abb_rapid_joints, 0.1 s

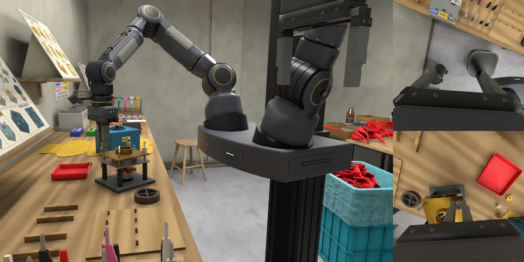R joints 16 43 23 99 -47 53 17, 485 -201 132, 0 0 -100, 31 -95 0, 14. L joints 4 -6 -25 102 -21 75 -24, 299 439 343, 0 0 -100, 0 -100 0, 110. Torso joints 582. Base. Camera 654 744 337, -46 -87 -17, -88 47 2
T_ROB_R: MoveAbsJ [15.8,42.8,23.3,98.7,-47.2,52.6,17.4], vmax, fine, tool0;
T_ROB_R: g_MoveTo 13.7;
T_ROB_L: MoveAbsJ [3.7,-6.2,-24.6,102.2,-21.0,74.6,-24.3], vmax, fine, tool0;
T_ROB_L: g_MoveTo 110.0;
Set_torso [582.3];
Set_base [0.0,0.0,0.0];

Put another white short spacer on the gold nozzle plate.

T_ROB_R: MoveAbsJ [15.8,43.5,22.8,98.8,-47.7,51.8,17.7], vmax, fine, tool0;
T_ROB_R: g_MoveTo 0.0;
